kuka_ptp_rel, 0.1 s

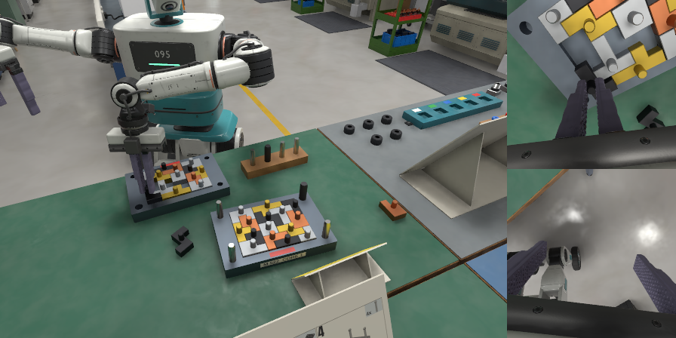R joints 126 73 -95 109 -69 114 -125, 360 -371 218, 0 0 -100, -26 -97 1, 128. L joints 103 17 -101 93 92 -81 -97, 490 36 64, 17 2 -98, -13 99 0, 13. Torso joints 312. Base. Camera 1080 416 638, -77 -12 -63, -14 99 -2

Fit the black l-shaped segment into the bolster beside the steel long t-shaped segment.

L: PTP_REL {A1 -0.33, A2 0.02, A3 -0.22, A4 0.00, A5 -0.34, A6 0.31, A7 0.04}
L: GRIP(0.0)
